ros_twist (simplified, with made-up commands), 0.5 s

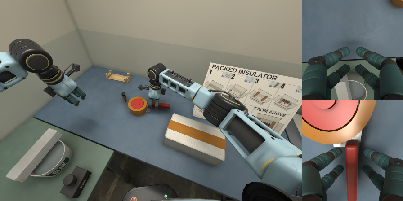R 565 -71 857, -4 5 -100, 96 -26 -5, 37, tips 19 -26 131, 19 26 131, -19 27 131, -19 -26 131. L 487 271 1031, 18 0 -98, -53 -84 -10, 10, tips 19 14 131, 19 -13 131, -19 -13 131, -19 13 131. Base. Head -6 50. Camera 131 -7 1410, 64 -7 -77, -10 -99 0

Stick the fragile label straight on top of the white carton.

right_twist: {linear: {x: -0.008, y: -0.016, z: 0.178}, angular: {x: 0.00, y: -0.03, z: 0.01}}
right_gripper: {position: 0.029}
right_thumb: {thumb_x: 0.000, thumb_y: 0.010, thumb_z: 0.000}
right_index: {index_x: 0.000, index_y: -0.008, index_z: 0.002}
right_middle: {middle_x: 0.000, middle_y: -0.010, middle_z: 0.000}
right_ring: {ring_x: 0.000, ring_y: 0.012, ring_z: 0.000}
left_twist: {linear: {x: 0.000, y: 0.000, z: 0.000}, angular: {x: 0.00, y: 0.00, z: 0.00}}
left_gripper: {position: 0.010}
left_thumb: {thumb_x: 0.000, thumb_y: 0.000, thumb_z: 0.000}
left_index: {index_x: 0.000, index_y: 0.000, index_z: 0.000}
left_middle: {middle_x: 0.000, middle_y: 0.000, middle_z: 0.000}
left_ring: {ring_x: 0.000, ring_y: 0.000, ring_z: 0.000}
cmd_vel: {linear: {x: 0.000, y: 0.000}, angular: {z: 0.000}}
head: {pan: 0.00, tilt: 0.00}
